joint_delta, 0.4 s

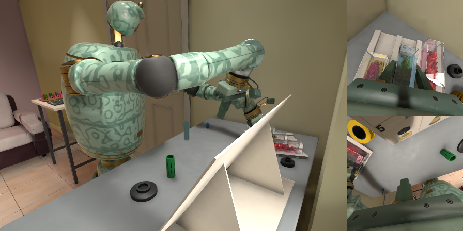R joints 103 29 -84 78 -108 120 51, 523 -116 980, -31 24 -92, -62 -78 1, 0. L joints 78 4 -69 52 54 -70 -115, 741 50 830, 62 -5 -78, -9 -100 0, 51. Torso joints 250. Base. Camera 510 -761 1178, -23 93 -30, 97 22 -4

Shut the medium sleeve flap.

R500499500500500500501540 L504503504511506487505500 B500500500
